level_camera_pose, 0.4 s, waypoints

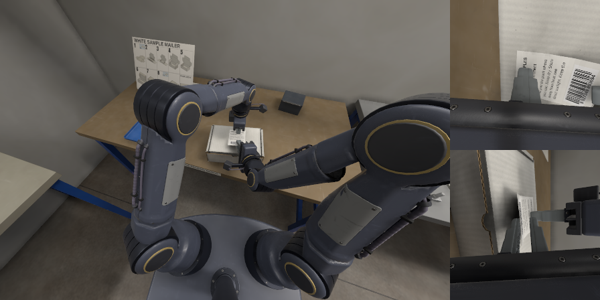R 59 504 385, -23 39 89, 4 -91 41, 13. L 63 521 481, 2 99 10, -11 10 -99, 0. Base. Head 6 54. Camera 613, 0 81 58, 100 0 0
R515626346477539589504409541013 L516630370502599510489510401000 B500500500 E500500

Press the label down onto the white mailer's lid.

R527622341477539589505409540040 L516632370501599510490510401000 B499499500
